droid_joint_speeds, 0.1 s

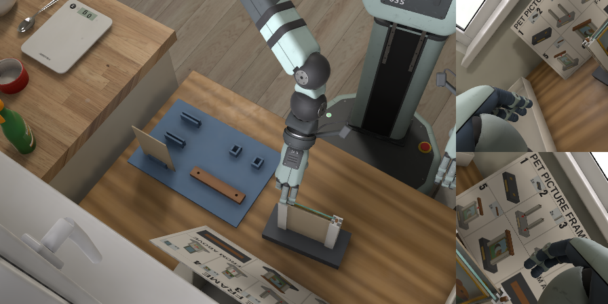R joints 114 22 60 96 54 17 -21, 586 -98 245, 4 -2 -100, 100 6 4, 48, tips 12 9 104, 20 70 105, 5 69 106, -8 34 56. L joints 153 28 35 137 44 11 3, 435 173 303, 0 0 -100, -100 0 0, 81, tips 13 10 103, 18 -89 104, 3 -89 105, -11 -90 102. Torso joints 779. Base. Camera 1041 47 1311, -40 -26 -88, -42 91 -8

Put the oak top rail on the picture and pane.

[0.27, 0.59, -0.17, 0.33, 0.05, -0.05, -0.06, 0.38, 0.000, 0.000, 0.000, 0.000, 0.000, 0.000, 0.000, 0.000, 0.000, 0.000, 0.000, 0.000, 0.01, 0.01, 0.00, 0.01, 0.00, 0.00, -0.01, 0.00, 0.000, 0.000, 0.000, 0.000, 0.000, 0.000, 0.000, 0.000, 0.000, 0.000, 0.000, 0.000, -0.001, 0.000, 0.000, 0.00]
